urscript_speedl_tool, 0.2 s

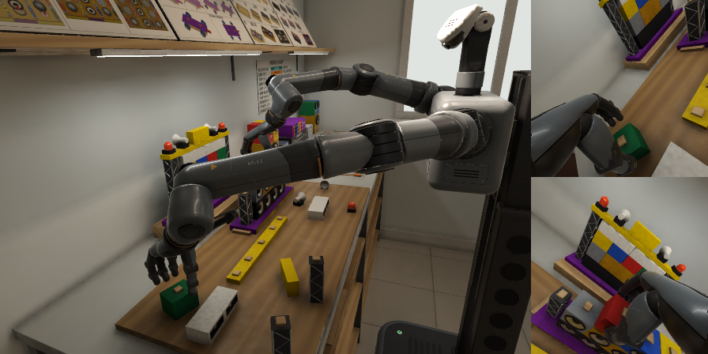R -41 305 1003, 0 100 0, -92 0 39, 45, tips 17 15 124, 26 76 125, 6 77 125, -15 77 121. L -200 426 569, 0 100 0, 73 0 -68, 63, tips 17 -7 124, 27 -86 125, 6 -86 125, -16 -87 121. Base. Camera 508, -2 34 94, 100 5 0

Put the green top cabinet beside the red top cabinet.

speedl(in_tool([-0.016, 0.004, 0.009, 0.02, 0.01, -0.03]), a=5) # right
rq_move(176) # right
set_thumb([0.000, 0.000, 0.000]) # right
set_index([0.000, 0.000, 0.000]) # right
set_middle([0.000, 0.000, 0.000]) # right
set_ring([0.000, 0.000, 0.000]) # right
speedl(in_tool([0.000, -0.001, 0.081, 0.00, 0.00, 0.00]), a=5) # left
rq_move(96) # left
set_thumb([0.000, -0.014, 0.000]) # left
set_index([-0.001, 0.011, 0.000]) # left
set_middle([0.000, 0.016, 0.000]) # left
set_ring([0.001, 0.016, 0.000]) # left
set_base([0.000, 0.000, 0.00])
